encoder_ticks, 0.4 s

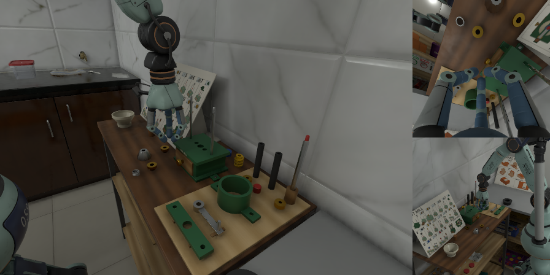R joints 0 19 121 0 29 -2, 408 -2 130, 5 0 -100, 100 2 5, 13, tips 0 -14 146, 12 7 146, -12 7 147. Torso joints 271. Base. Camera 196 -485 394, 51 73 -45, 83 -55 4
2050,2261,3420,2048,2382,2030,13,0,-14,146,12,7,146,-12,7,147,271,0,0,2048

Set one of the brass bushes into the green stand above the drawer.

2003,2289,3454,2034,2340,1722,44,0,-30,146,26,15,146,-26,15,147,271,0,0,2048
